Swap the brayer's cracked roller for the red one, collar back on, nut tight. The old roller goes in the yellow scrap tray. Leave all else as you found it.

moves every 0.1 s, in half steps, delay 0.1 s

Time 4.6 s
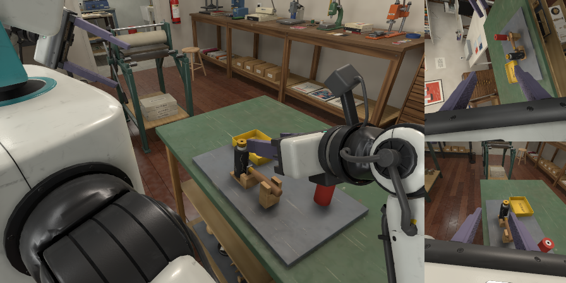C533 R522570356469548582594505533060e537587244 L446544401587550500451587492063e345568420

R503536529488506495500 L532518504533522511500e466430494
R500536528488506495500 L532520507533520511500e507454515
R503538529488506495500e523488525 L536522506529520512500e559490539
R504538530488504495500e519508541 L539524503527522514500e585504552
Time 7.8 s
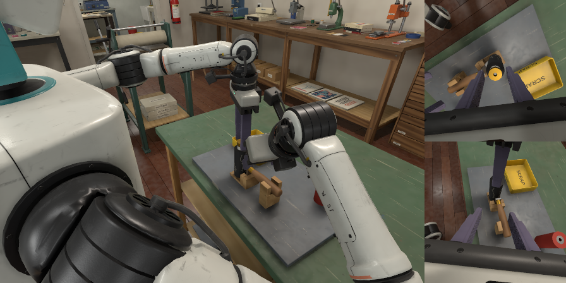C533 R524599378487575564598500521060e547587272 L516605409500600501483499599050e442548414

L500500500500500500460
L500500500500500500460
L500500500500500500460
L500500500500500500471
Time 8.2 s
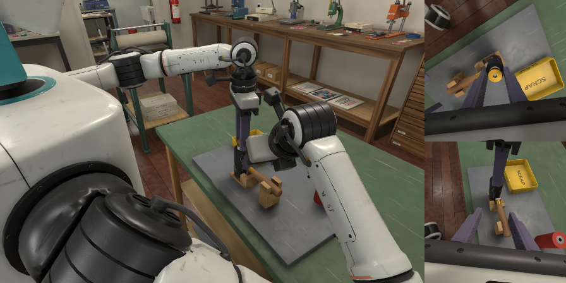C533 R524599378487575564598500521060e547587272 L516606409500600500483500599029e442548414

hold
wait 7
L500500500500450500500
L500500500499400498500
L500500500499382498500
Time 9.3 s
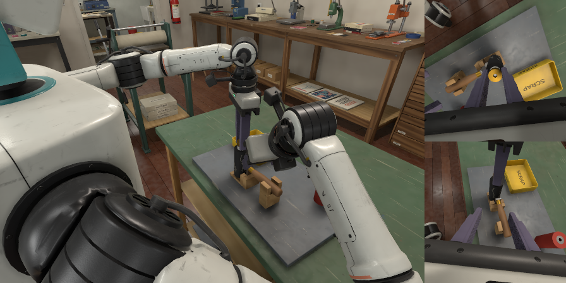C533 R524599378487575564598500521060e547587272 L516606408500600500470500595029e442548414

L500500500500382500500
L502500499500382500500
L502500499500382500500
L500500500499382498500
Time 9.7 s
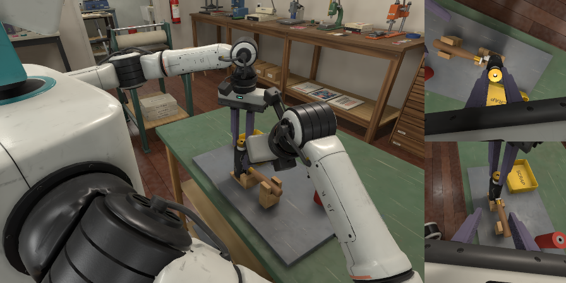C533 R524599378487575564598500521060e547587272 L516606409500600500407500537028e442549414

L500500500500382500500
L500500500500382500500
L502500499500382500500e499512498
L500500500502382499500
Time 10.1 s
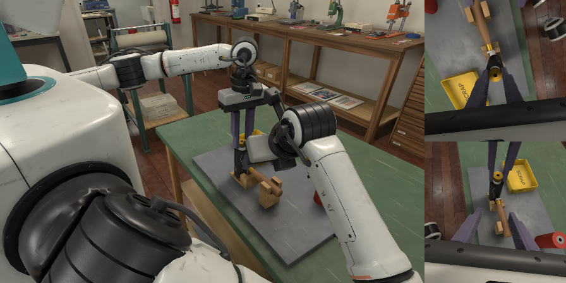C533 R524599378487575564598500521060e547587272 L516606409500600500412500452028e442549414

L500500500502382499500
L500500500500382500500
L500500500500382500500
L500500500500382500500
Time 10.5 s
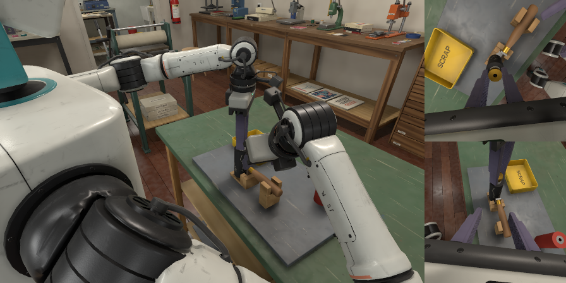C533 R524599378487575564598500521060e548587272 L516606408500600500482500402028e442551414

L500500500500382500500
L500500500500382500500
L500500500500382500500
L500500500500382500500e505514496
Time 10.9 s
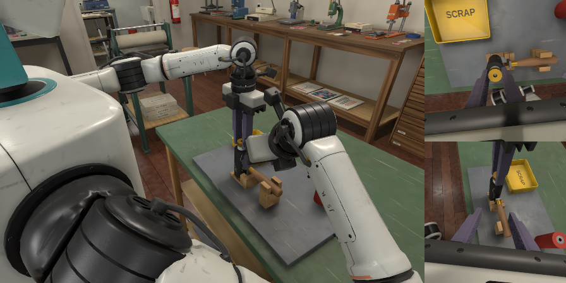C533 R524599378487575564598500521060e548587272 L516606408500600500565500424028e442552414

L500500500500382500500
L500500500500382500500
L500500500500382500500
L500500500500382500500
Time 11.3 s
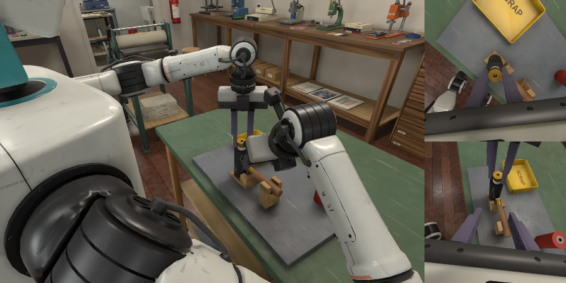C533 R524599378487575564598500521060e548587272 L516606408500600500600500502028e442554413

L500502500500382500500
L500502500498382501500
L500502500498390501514
L500502500500430500500
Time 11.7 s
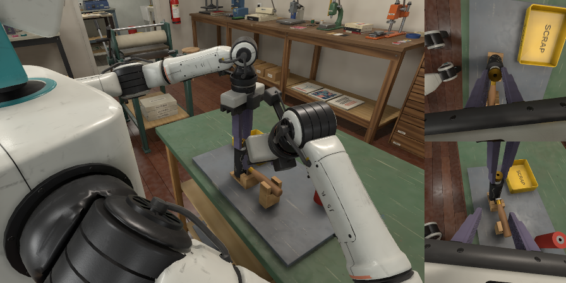C533 R524599378487575564598500521060e548587272 L516606409500600500553500585028e443555412

hold
hold
hold
hold
L500498500500548500500
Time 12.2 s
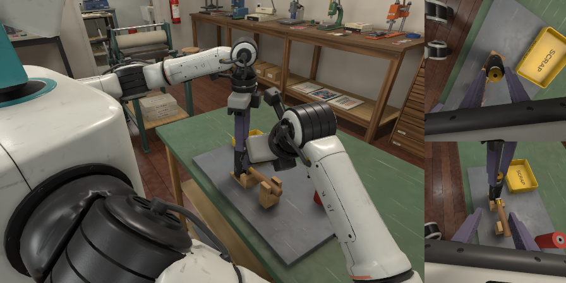C533 R524599378487575564598500521060e548587272 L516606408500600500535500594042e443556412

L500498500500596500500
L500500500500614500500
L500500500500616500500
L500500500500616500500
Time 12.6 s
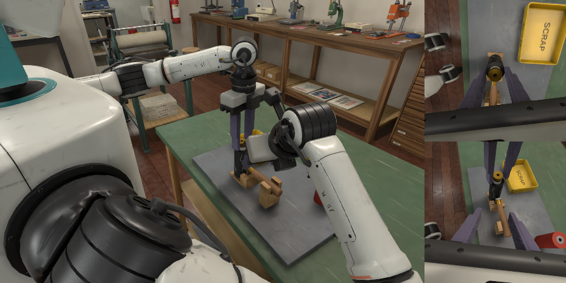C533 R524599378487575564598500521060e548587272 L516606408500600500580500560042e443554413

L500500500500616500500
L500500500500616500500
L500498500500616500500
L500500500500616500500e500500500
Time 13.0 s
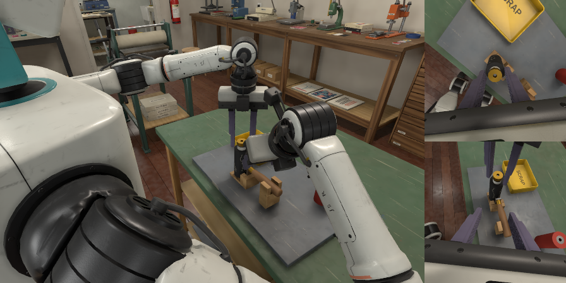C533 R524599378487575564598500521060e548587272 L516606408500600500598500478042e442552413

L500500500500616500500
L500500500500616500500
L500500500500616500500
L500500500500616500500
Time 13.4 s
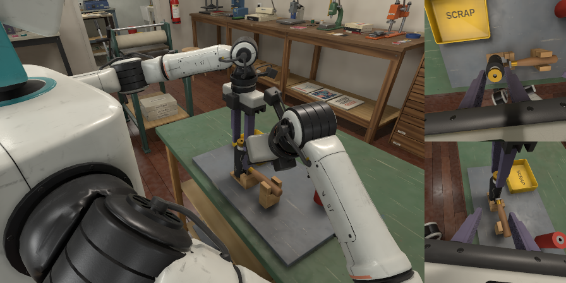C533 R524599378487575564598500521060e548587272 L516606409500600500536500407042e442551414

L500500500500616500500
L500498500500616500500
L500498500500616500500
L500500500500616500500
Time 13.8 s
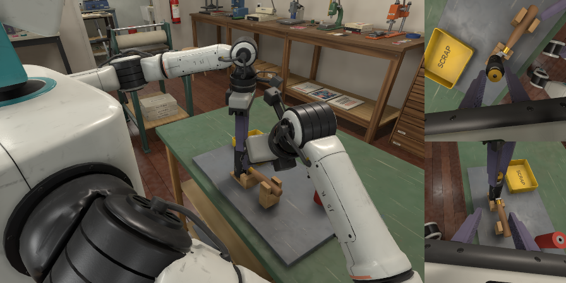C533 R524599378487575564598500521060e548587272 L516606408500600500451500413042e442550414

L500500500498616501500
L500500500498616501500
L500500500500616500500
L500500500500616500500
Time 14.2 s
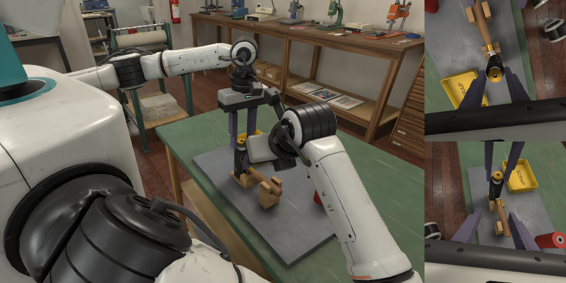C533 R524599378487575564598500521060e548587272 L516606408500600500402500481042e442549414

L500500500500616500500
L500500500500616500500
L500500500500608500460
L500500500500568500460
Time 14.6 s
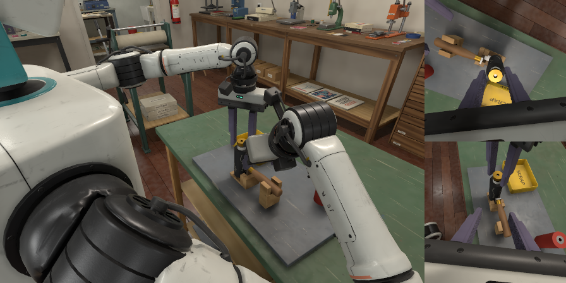C533 R524599378487575564598500521060e548587272 L516606408500600500416500554042e442548414

L500500500500524500460
hold
L500500500500500500466
L500500500
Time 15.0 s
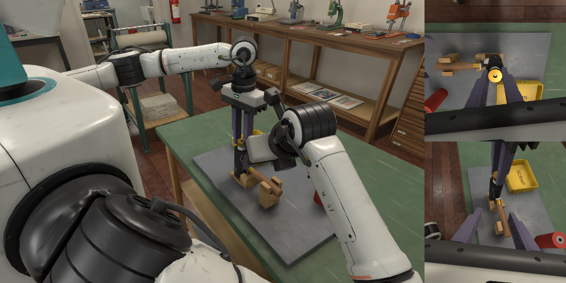C533 R524599378487575564598500521060e548587272 L516606408500600500436500577029e442548414

hold
hold
Re500500500 L500500500500452500500e502508499
L500500500500402500500
L500500500500384500500
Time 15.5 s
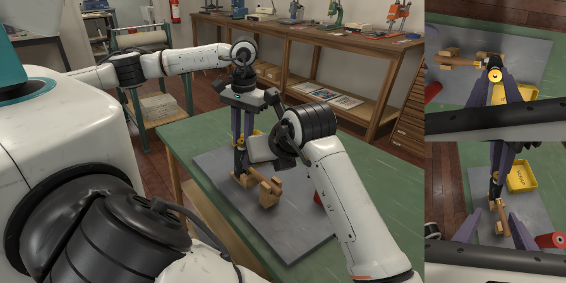C533 R524599378487575564598500521060e548587272 L516606408500600500413500550029e442549414

L500500500500384500500
L500500500500384500500
L500500500500384500500
L500500500500384500500
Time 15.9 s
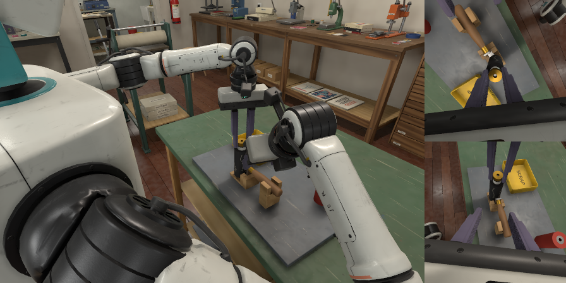C533 R524599378487575564598500521060e548587272 L516606408500600500403500476029e442549414

L500500500500384500500
L500500500500384500500e500512497
L500500500500384500500
L500500500500384500500
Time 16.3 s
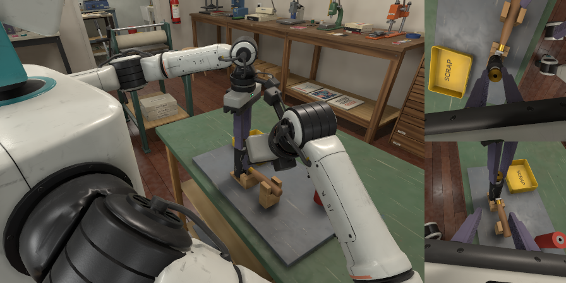C533 R524599378487575564598500521060e547587272 L516606409500600500456500410029e442550414

L500500500500384500500
L500500500500384500500
L500500500500384500500
L499500498500384500500
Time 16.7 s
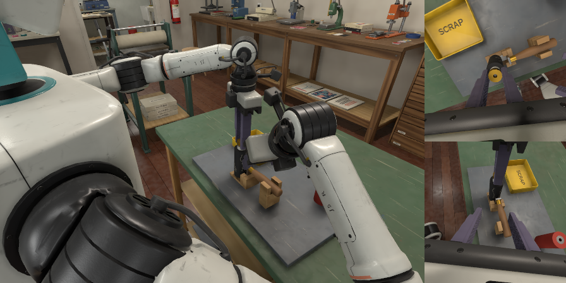C533 R524599378487575564598500521060e547587272 L516606409500600500550500413029e442551413

L499500498500384500500
L500500500499384498500
L500502500499384498500
L502502499500384500500
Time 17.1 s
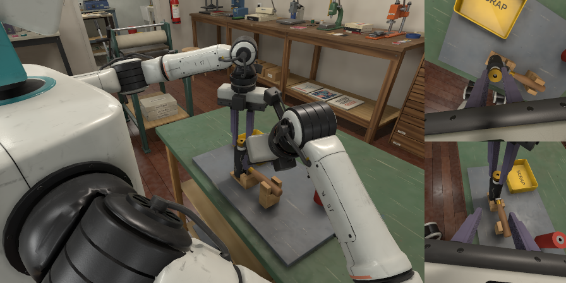C533 R524599378487575564598500521060e547587272 L516605409500600500596500472029e442552414

L502502499500384500500
L502502499500384500500e502512496
L500502500499384498500
L500502500499384498500
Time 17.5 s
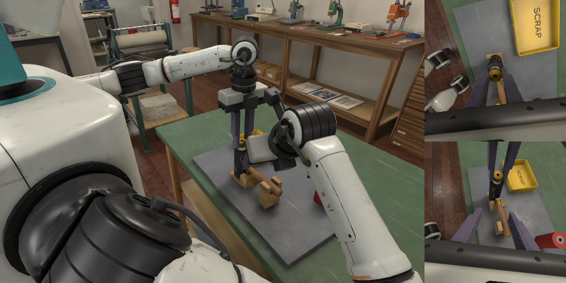C533 R524599378487575564598500521060e547587272 L516605409500600500577500564029e443554413

L502502499500390500514
L502502499500432500500
L500502500500476500500
hold
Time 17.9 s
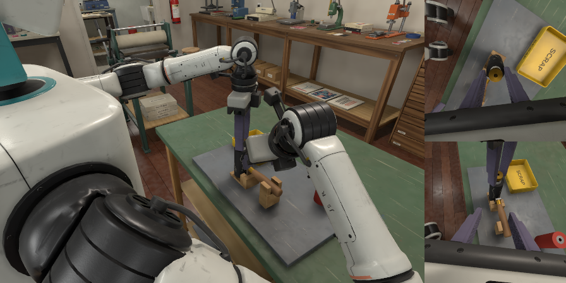C533 R524599378487575564598500521060e547587272 L516606408500600500535500594043e443555412

hold
hold
L501500502500548500500
L501500502500596500500
L500498500500614500500
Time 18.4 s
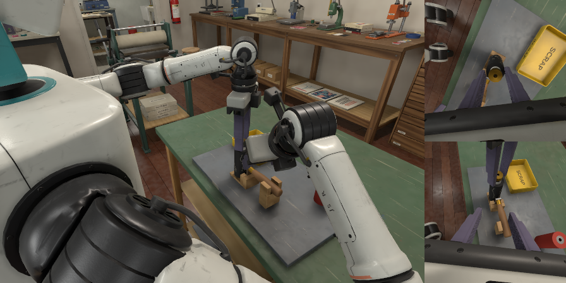C533 R524599378487575564598500521060e547587272 L516606408500600500547500588043e443555412

L500500500500616500500
L500500500499618498500
L500500500500616500500
L500498500500616500500e500498500
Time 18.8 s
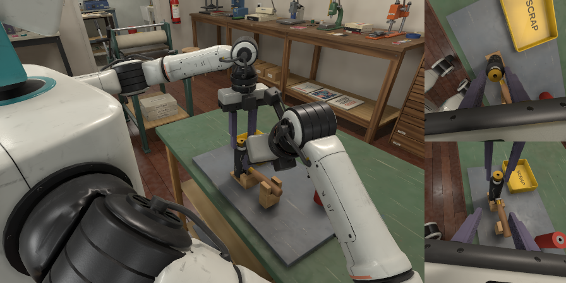C533 R524599378487575564598500521060e547587272 L516606408500600500598500521043e442553413

L502498499500616500500
L500500500500616500500
L500500500500616500500
L500500500500616500500
